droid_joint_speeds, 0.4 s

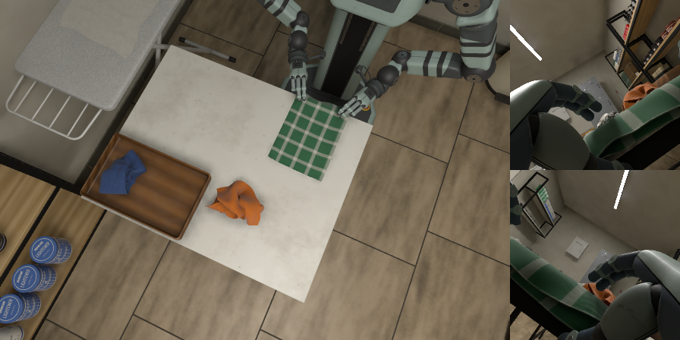R joints -5 42 93 111 -68 -13 -148, 300 -79 -5, 71 43 -56, 59 6 80, 59, tips 12 4 105, 20 75 105, 5 75 105, -8 34 56. L joints -2 39 90 110 -71 -11 -149, 304 63 0, 72 -44 -55, -59 4 -81, 59, tips 12 -3 105, 20 -75 105, 5 -75 105, -8 -34 55. Torso joints 760. Base. Camera 867 10 1065, -24 -12 -96, -41 91 -1

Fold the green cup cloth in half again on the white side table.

[0.07, 0.03, 0.03, 0.08, 0.05, 0.09, -0.02, 0.26, 0.000, 0.000, 0.000, 0.000, 0.000, 0.000, 0.000, 0.000, 0.000, 0.000, 0.000, 0.000, 0.07, 0.03, 0.01, 0.07, 0.04, 0.08, -0.02, 0.26, 0.000, 0.000, 0.000, 0.000, 0.000, 0.000, 0.000, 0.000, 0.000, 0.000, 0.000, 0.000, -0.001, 0.000, 0.000, 0.000]
